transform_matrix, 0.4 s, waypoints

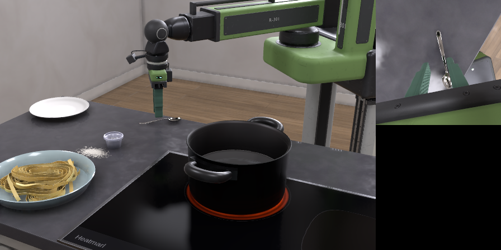R 619 140 40, 1 0 -100, -15 -99 0, 34. Camera 982 1586 624, -28 -88 -39, -95 31 0
matrix: 0.988 -0.153 0.005 0.619 -0.153 -0.988 -0.001 0.140 0.005 0.000 -1.000 0.040; gripper: 0.034

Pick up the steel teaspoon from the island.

matrix: 0.986 -0.167 0.005 0.613 -0.167 -0.986 0.000 0.129 0.005 0.000 -1.000 0.040
